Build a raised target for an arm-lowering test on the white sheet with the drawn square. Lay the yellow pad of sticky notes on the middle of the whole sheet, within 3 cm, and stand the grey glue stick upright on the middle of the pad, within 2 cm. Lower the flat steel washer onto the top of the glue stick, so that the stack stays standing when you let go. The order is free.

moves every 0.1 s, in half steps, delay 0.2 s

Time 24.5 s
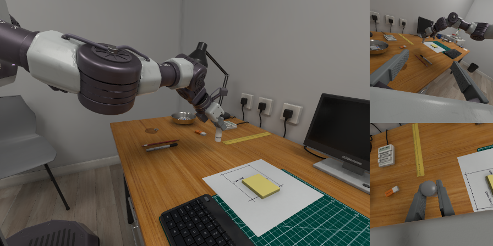C520 R543563406561572533548500412023e467510328 L410538442593507463463495407104e297505501

R546496400500510500500
R546502400500510500500
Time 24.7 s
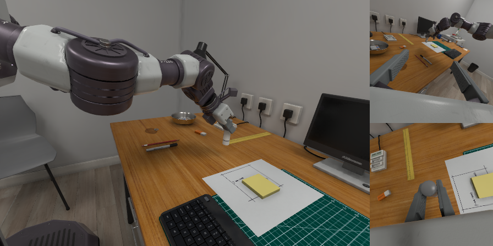C520 R548562395562572531545500411023e467509322 L410538442593508463463494407104e297505501

R544506402500510500500
R541514410500510500500
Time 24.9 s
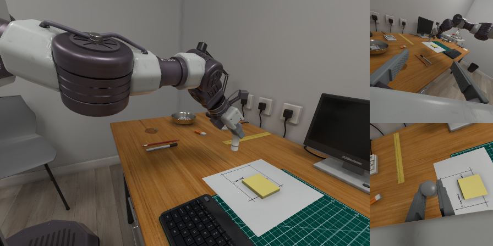C520 R553562385562573529542500409023e467508317 L410538442593508463463495407104e297505501

R535518423500508498500
R530522437
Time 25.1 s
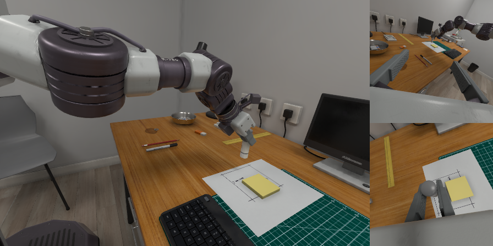C520 R558564375563573526538500408023e466507314 L410538442593508463463495407104e297505501

R522524449500502500500
R515522461
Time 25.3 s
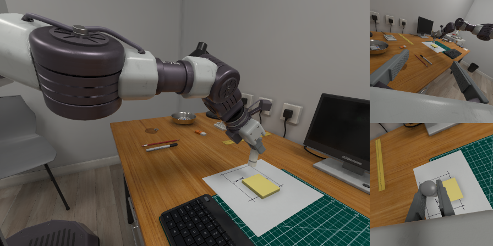C520 R562567368564572525537500407023e466508313 L410538442593508463463495407104e297505501

R509516474
R503508486
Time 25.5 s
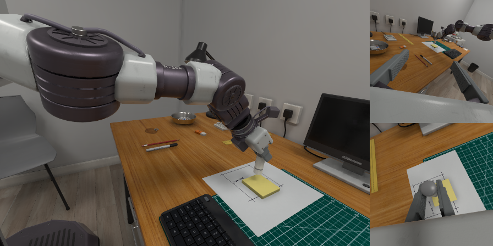C520 R564569364564573525536500407023e466508312 L410538442593508463463495407104e297505501

hold
hold
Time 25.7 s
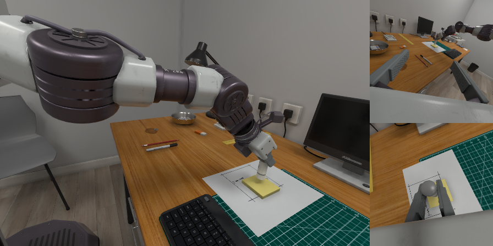C520 R565571362564573525536500407023e466508312 L410538442593508463463495407104e297505501

hold
hold
hold
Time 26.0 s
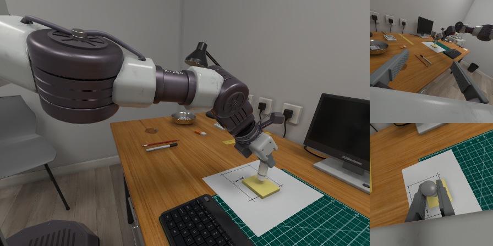C520 R565571362564573525536500407023e466508312 L410538442593508463463495407104e297505501

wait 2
R498504496
R498510492
R498514492
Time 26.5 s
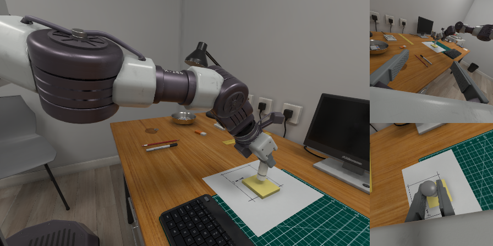C520 R565571362564573525536500407023e465509312 L410538442593508463463495407104e297505501

R498512494
R498510498
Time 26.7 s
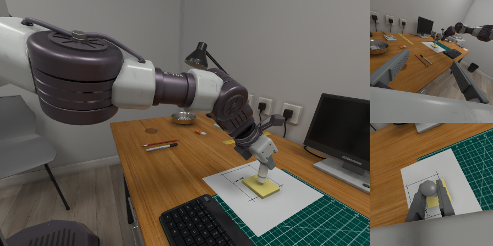C520 R565573361564573525536500407023e465509312 L410538442593508463463495407104e297505501

R498508498
hold
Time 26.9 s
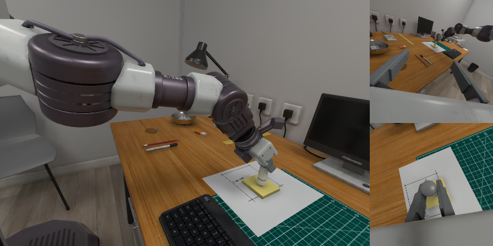C520 R565574361564573525536500407023e465510313 L410538442593508463463495407104e297505501

hold
hold
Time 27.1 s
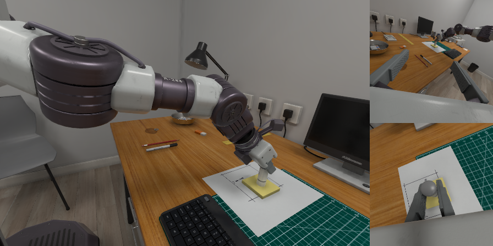C520 R565575361564573525536500407023e465510313 L410538442593508463463495407104e297505501

R498498500
R498498500500500500530
hold
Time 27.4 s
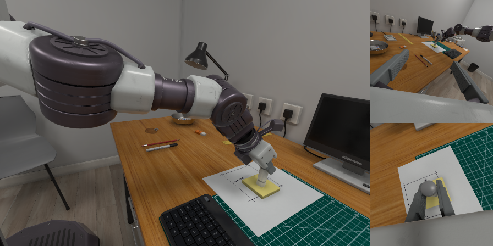C520 R565575361564573525536500407023e465510313 L410538442593508463463495407104e297505501

hold
hold
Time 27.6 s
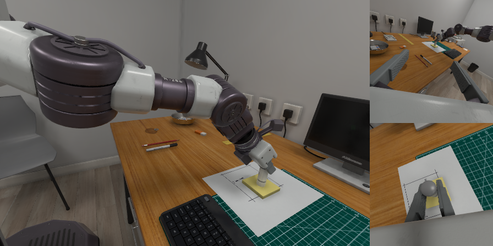C520 R565575361564573525536500407028e465510313 L410538442593508463463495407104e297505501

hold
hold
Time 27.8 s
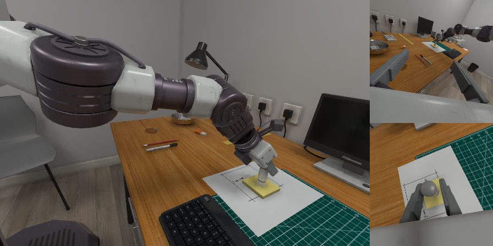C520 R565575361564573525536500407045e465510313 L410538442593508463463495407104e297505501

R496496498
R486484495
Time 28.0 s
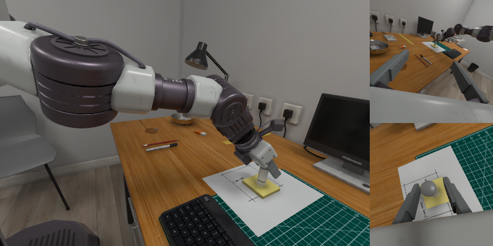C520 R565575361564573525536500407053e465510313 L410538442593508463463495407104e297505501

R474470491
R458456490
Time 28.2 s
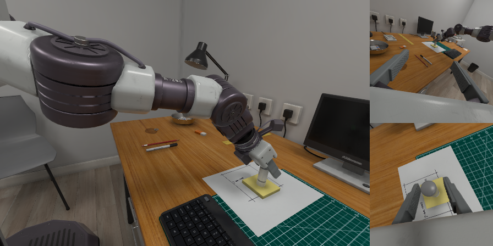C520 R564575361564573525536500407053e465510311 L410538442593508463463495407104e297505501

R442450494
R426452513500498500500
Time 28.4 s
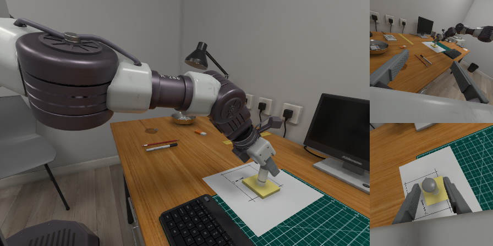C520 R561571360564573525536500407053e463509305 L410538442593508463463495407104e297505501

R417462537500496500500
R416484563500492500500
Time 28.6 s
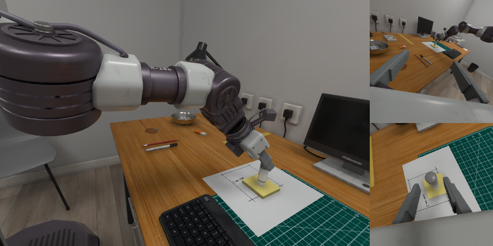C520 R555565359564572525536500407053e461508298 L410538442593508463463495407104e297505501

R423502579500486502500
R425510589500482502500
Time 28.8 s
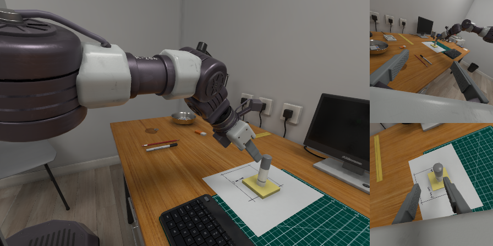C520 R546562364564572526538500407053e461508296 L410538442593508463463495407104e297505501

R429514591500482502500
R429514591500482502500
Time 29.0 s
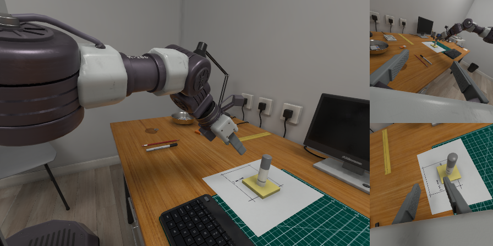C520 R538563373562572529543500410053e461510299 L410538442593508463463495407104e297505501

R427512591500482500500
R427512591500482500500
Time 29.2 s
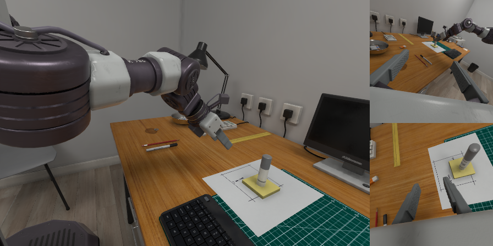C520 R530564383560573533549500413053e462512302 L410538442593508463463495407104e297505501

R429512589500482500500
R431510587500482500500
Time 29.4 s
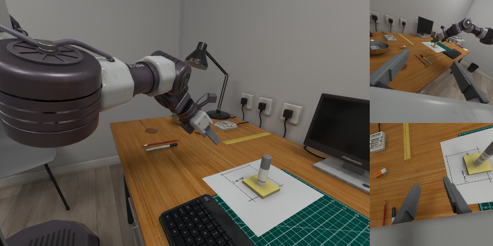C520 R522566392558573537554500416053e462514307 L410538442593508463463495407104e297505501

R429510589500482502500
R429510589500482502500
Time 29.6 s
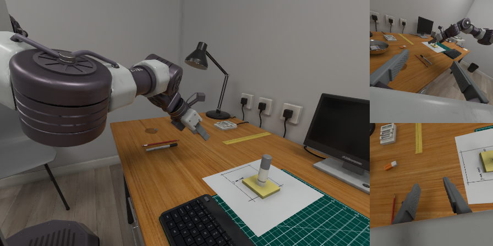C520 R515567402555573541560499420053e463516312 L410538442593508463463495407104e297505501

R429510587500482500500
R429512587500482500500
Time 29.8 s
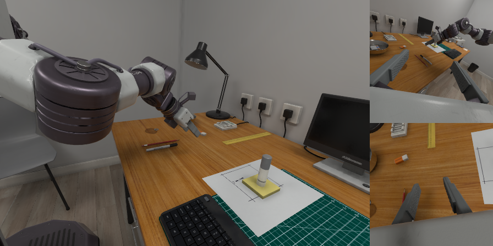C520 R507569412552573544565500424053e463518319 L410538442593508463463495407104e297505501

R429512587500482500500
R429512587500482500500
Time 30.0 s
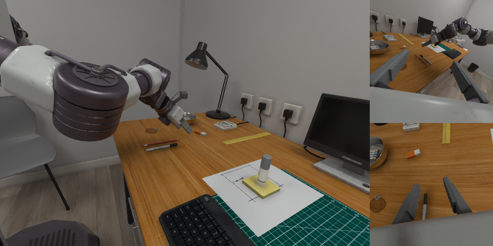C520 R499570421549573547570500429053e463521326 L410538442593508463463494407104e297505501

R429514587500480500500e487522569
R429516585500482502500
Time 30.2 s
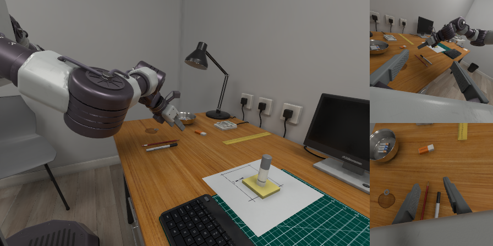C520 R492572431545573550575499434053e462522333 L410538442593508463463494407104e297505501

R431518581500484502500
R435516577502486500500
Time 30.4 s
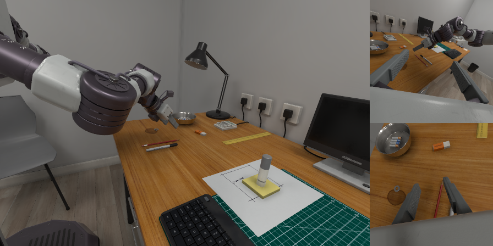C520 R484573440541574553579499439053e460525341 L410538442593508463463494407104e297505501

R443518568502490500500
R452516556500494500500
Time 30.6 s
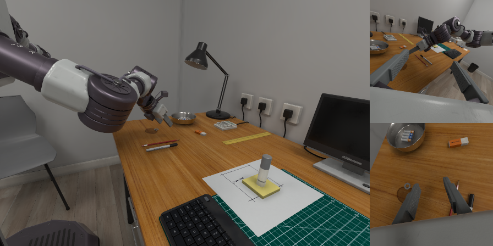C520 R477576449538574556583500444053e458526348 L410538442593508463463494407104e297505501

R460514546500496500500
R469510535
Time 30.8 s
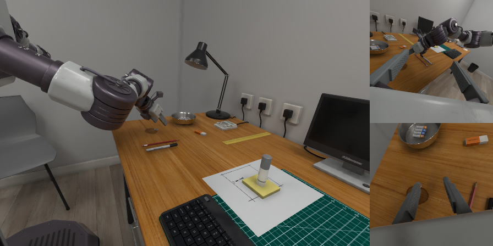C520 R471578457536574557584500446053e456527354 L410538442593508463463494407104e297505501

R477508525
R488502512
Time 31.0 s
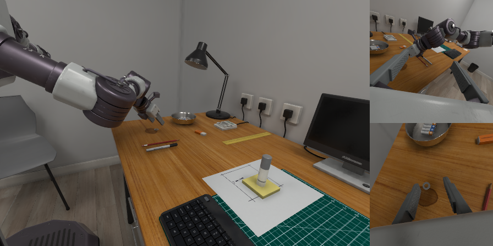C520 R467579462536574557585500447053e454528357 L410538442593507463463494407104e297505501

R496500500
hold
